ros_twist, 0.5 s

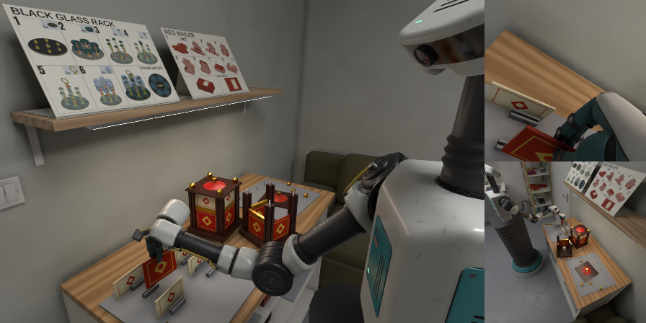R 627 -300 134, 0 0 -100, 87 -49 0, 0, tips 14 39 124, 24 52 126, 7 54 125, -9 40 61, -21 40 55. Base. Camera 175 341 724, 24 -91 -33, -97 -25 0

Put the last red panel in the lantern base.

twist: {linear: {x: -0.049, y: -0.187, z: 0.139}, angular: {x: -0.03, y: -0.02, z: -0.55}}
gripper: {position: 0.000}
thumb: {thumb_x: 0.000, thumb_y: 0.000, thumb_z: 0.000}
index: {index_x: 0.000, index_y: 0.000, index_z: 0.000}
middle: {middle_x: 0.000, middle_y: 0.000, middle_z: 0.000}
ring: {ring_x: 0.000, ring_y: 0.000, ring_z: -0.008}
little: {little_x: -0.001, little_y: 0.001, little_z: -0.005}
cmd_vel: {linear: {x: 0.000, y: 0.000}, angular: {z: 0.000}}
